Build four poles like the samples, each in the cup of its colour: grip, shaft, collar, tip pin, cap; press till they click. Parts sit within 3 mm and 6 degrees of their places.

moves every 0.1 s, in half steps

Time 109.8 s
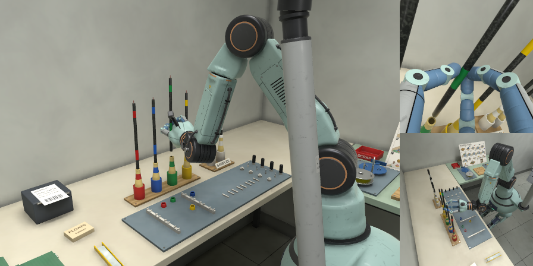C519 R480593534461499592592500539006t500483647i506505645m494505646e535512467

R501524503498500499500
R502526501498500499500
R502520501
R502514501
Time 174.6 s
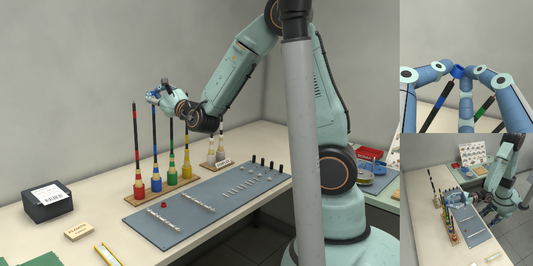C519 R469561522440488579580500560011t500472647i506502647m494503647e556499457

R501506503496500495500m507496496
R501510503494500491500
R502514501496500492500
R500518500498500496500
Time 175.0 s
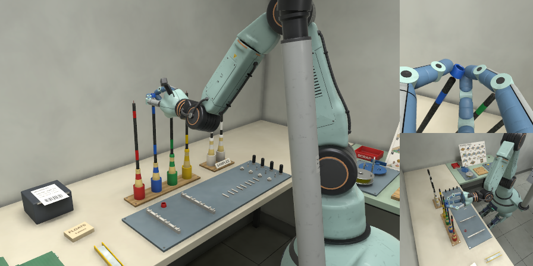C519 R469563522440493579580498560011t500472647i506502647m494503648e557498456

R500520500
R500518500
R500516500
R500516500
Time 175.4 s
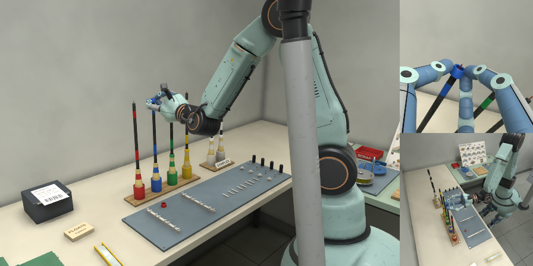C519 R469567522440493579580498560011t500472647i506502647m494503648e554500458

R500510500
hold
R500500500
hold
R500502500
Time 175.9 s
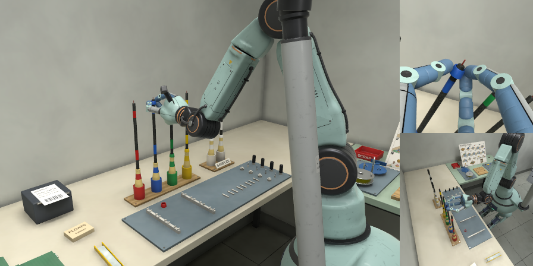C519 R469568522440493579580498560011t500472647i506502647m494503648e553500458

R500510500
R500518500
R500524500
R500526500
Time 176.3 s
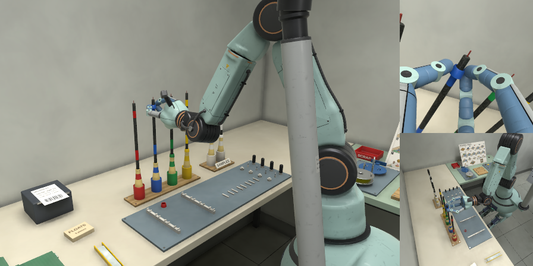C519 R469572522440493579580498560011t500472647i506502647m494503648e550502459

R500532500
R500544500
R500556500
R498564499
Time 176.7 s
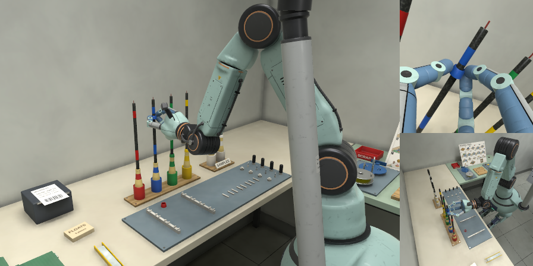C519 R469583522440493579580498560011t500472647i506502647m494503648e542506463

R498566499501500498500
R500568500
R500570500
R500570500498500499500
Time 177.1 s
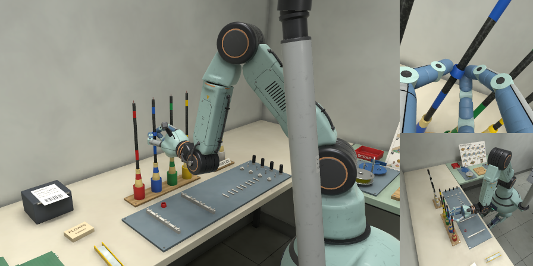C519 R469598522439494579580497561011t500472647i506502647m494503648e530516468

R500570500
R500568500
R500564500
R500556500501500498500
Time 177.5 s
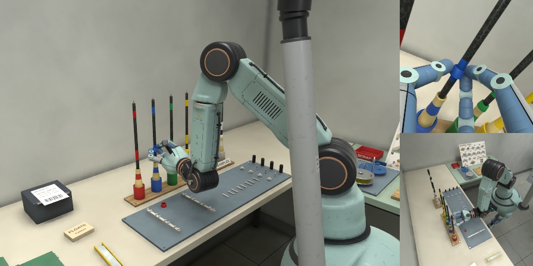C519 R469612522439494579580497561011t500472647i506502647m494503648e520528472

R500542500
R502526501
R503516499
R500514500
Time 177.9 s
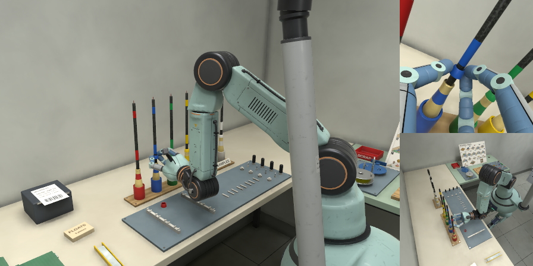C519 R469618522439494579580497561011t500472647i506502647m494503648e516534474

R498514499
R500514500
R500512500
R500512500
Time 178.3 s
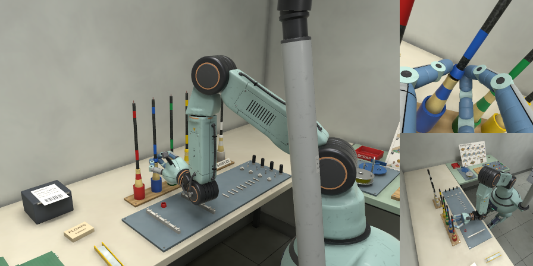C519 R469621522439494579580497561011t500472647i506502647m494503647e514537475

hold
R500504500
hold
hold
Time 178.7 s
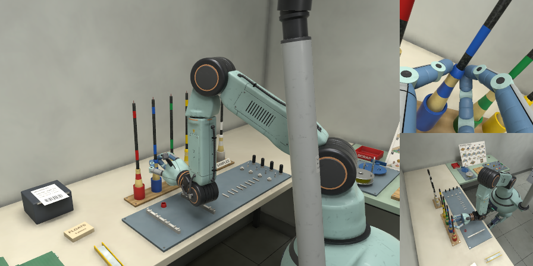C519 R469621522439494579580497561011t500472647i506502647m494503647e514538475

hold
R501500498t500503499i495498497m505497497
Rt500501500i498499499m502499499
R501500498t500499500i501501500m499501500
R502500497t500497500i503502500m497502500
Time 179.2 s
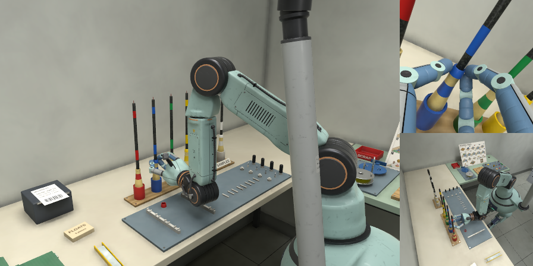C519 R469621522439494579580497561014t500471647i507503648m493504648e514538475

R507500490t500495500i504503500m496502500
R510500485t500485499i521513499m479512499
R515500481t500490500m481511499
R515498481t500497500i516510499
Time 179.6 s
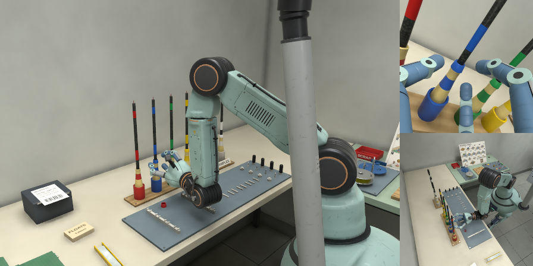C519 R472621518439495579579497561046t500459646i523513647m477513647e513538474

R509500487t500506500
Rt500509500
R500500500
hold
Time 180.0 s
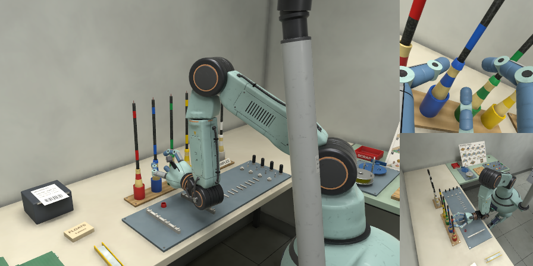C519 R472621517439494579579497561047t500468647i527515646m473515647e513538473

hold
hold
R502502497491502506500t500502500i498499500m501500500
R503502492480504511500t500504499i495498499m505498499
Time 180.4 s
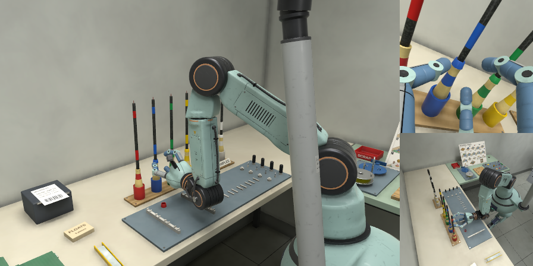C519 R473622517440496580580502560046t500469647i527515646m473515647e513538473

R502502489470508519500t500504500i496498500m504498500
R502502489460514526500t500503499i496498499m505497499
R503502488453518533500t500501500i499499500m501499500
R503504488449522536500t500503499i496497498m505497498
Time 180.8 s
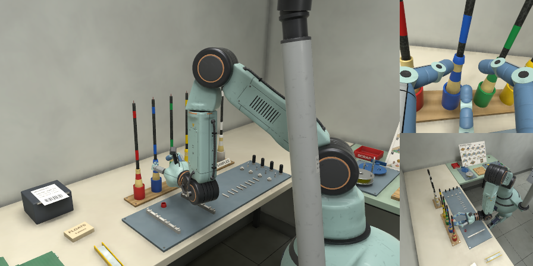C519 R474623515448510585582536545037t500473646i523513646m477513646e515531467

R503504488447528539500t500499501i501500501m499500501
R503504488447530539500t500503500i496498499m505498499
R503506488450532538500t500506498i492495497m508495497
R504504491452534538500t500500501i501501501m498501501
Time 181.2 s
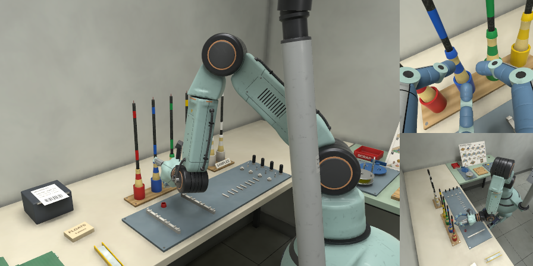C519 R475624512463530588571570506026t500477645i518510644m483510644e520523461

R502504489454538539500t500498501
R503504488454540539500
R503506488455540537500t500498500
R502506489458542537500m499501500
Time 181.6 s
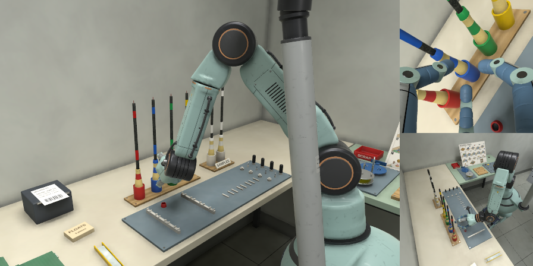C519 R476626510477550584543582463037t500473647i523513647m477513647e526516458

R502504489461544536500
R503504488461546536500
R503504488461548536500
R501504488464550536500
